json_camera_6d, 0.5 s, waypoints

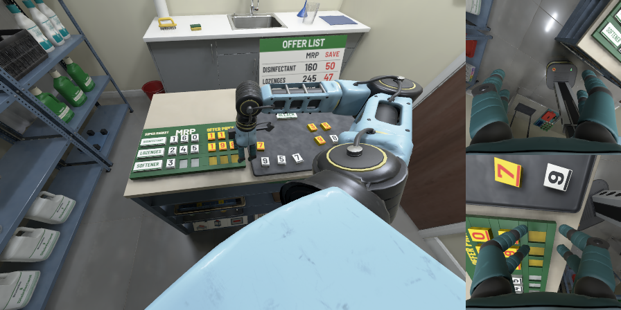R 36 -10 565, -1 58 82, 21 80 -56, 46, tips 19 -31 131, 19 31 131, -19 31 131, -19 -31 131. L -479 86 246, 0 58 81, 77 -52 37, 112, tips 19 66 131, 19 -66 131, -19 -66 131, -19 66 131. Base. Head -40 54. Camera 528, 0 -58 -81
{"right": {"position": [0.036, -0.010, 0.565], "rotation": [0.977, -0.165, 0.134, 0.212, 0.798, -0.564], "gripper": 0.046, "thumb": [0.019, -0.031, 0.131], "index": [0.019, 0.031, 0.131], "middle": [-0.019, 0.031, 0.131], "ring": [-0.019, -0.031, 0.131]}, "left": {"position": [-0.479, 0.086, 0.246], "rotation": [-0.643, -0.622, 0.448, 0.766, -0.523, 0.373], "gripper": 0.112, "thumb": [0.019, 0.066, 0.131], "index": [0.019, -0.066, 0.131], "middle": [-0.019, -0.066, 0.131], "ring": [-0.019, 0.066, 0.131]}, "base": [0.000, 0.000, 0.000], "head": [-0.698, 0.948]}

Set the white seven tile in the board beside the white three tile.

{"right": {"position": [0.255, -0.017, 0.583], "rotation": [0.954, -0.242, 0.175, 0.299, 0.776, -0.555], "gripper": 0.046, "thumb": [0.019, -0.031, 0.131], "index": [0.019, 0.031, 0.131], "middle": [-0.019, 0.031, 0.131], "ring": [-0.019, -0.031, 0.131]}, "left": {"position": [-0.479, 0.086, 0.246], "rotation": [-0.643, -0.622, 0.447, 0.766, -0.523, 0.374], "gripper": 0.112, "thumb": [0.019, 0.066, 0.131], "index": [0.019, -0.066, 0.131], "middle": [-0.019, -0.066, 0.131], "ring": [-0.019, 0.066, 0.131]}, "base": [0.000, 0.000, 0.000], "head": [-0.697, 0.948]}
